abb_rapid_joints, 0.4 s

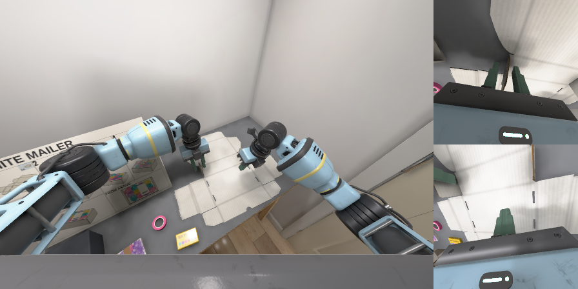R joints 64 25 -46 97 58 -92 23, 508 -106 61, 7 32 -95, 45 -86 -26, 0. L joints 89 18 -81 71 82 -85 75, 530 77 35, -16 -13 -98, 42 -91 5, 29. Torso joints 453. Base. Head 0 47. Camera 166 1 567, 68 0 -73, 0 -100 0
T_ROB_R: MoveAbsJ [63.8,25.4,-45.8,96.8,57.8,-92.3,22.9], vmax, fine, tool0;
T_ROB_R: g_MoveTo 0.0;
T_ROB_L: MoveAbsJ [89.2,17.9,-80.6,70.6,81.9,-85.4,75.3], vmax, fine, tool0;
T_ROB_L: g_MoveTo 29.1;
Set_torso [452.8];
Set_base [0.0,0.0,0.0];
Set_head [0.0,47.1];

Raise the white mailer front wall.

T_ROB_R: MoveAbsJ [60.8,23.9,-47.7,91.5,55.5,-87.8,20.1], vmax, fine, tool0;
T_ROB_L: MoveAbsJ [88.8,18.1,-81.2,71.6,80.6,-84.3,76.0], vmax, fine, tool0;
T_ROB_L: g_MoveTo 0.0;
Set_base [-0.1,-0.1,0.0];
